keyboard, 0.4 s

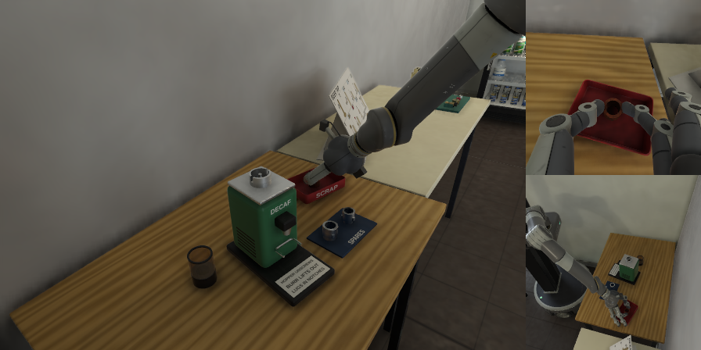R 117 498 824, -48 71 52, 70 -5 72, 27, tips 0 -27 175, 30 95 176, 0 23 177, -30 96 176. Camera 544, -3 51 86, 100 6 0

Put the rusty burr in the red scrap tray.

> f6 x15
